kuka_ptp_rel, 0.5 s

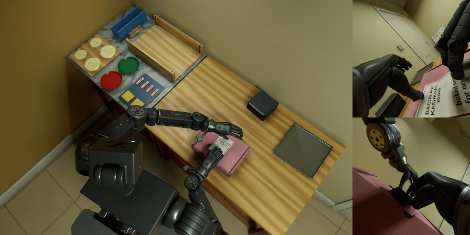R joints -4 31 -52 111 -83 -66 99, 440 -139 101, 83 -15 -53, 53 -9 85, 7, tips 13 29 103, 17 49 104, 4 50 105, -10 47 102, -23 47 92. L joints 60 8 -92 62 0 17 61, 535 -181 119, 18 -64 -75, -19 72 -66, 70, tips 12 1 104, 18 -82 105, 3 -82 105, -10 -82 102, -23 -82 89. Torso joints 811. Base. Camera 11 -268 1382, 34 28 -90, 51 -86 -7

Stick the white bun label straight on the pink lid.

R: PTP_REL {A1 -4.52, A2 0.87, A3 -1.71, A4 3.50, A5 -3.35, A6 -2.50, A7 -0.22}
R: GRIP(7.4)
L: PTP_REL {A1 0.00, A2 -0.07, A3 0.01, A4 -0.14, A5 -0.01, A6 0.07, A7 0.00}
L: GRIP(80.2)
L: SET_thumb({thumb_x 1.9, thumb_y 2.8, thumb_z -0.8})
